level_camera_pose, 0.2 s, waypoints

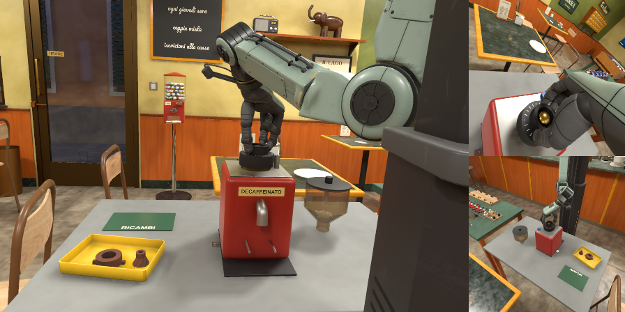R 67 138 793, -1 100 1, 66 0 75, 49, tips 20 22 149, 32 90 150, 8 90 150, -14 51 67. Camera 418, 1 21 98, 100 -5 0
R517534448499600501566500575049t500500500i500500500m500500500r500500500

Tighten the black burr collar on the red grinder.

R517534448500600500574500568051t500499500i500501500m500501500
